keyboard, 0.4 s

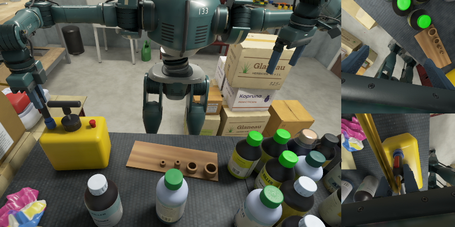R -397 425 505, 1 100 0, -7 0 100, 21. L 379 294 586, 0 100 -1, -85 0 -53, 110. Base. Camera 731, 4 66 75, 100 -6 0

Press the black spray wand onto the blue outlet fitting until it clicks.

R> r3 w1 z15
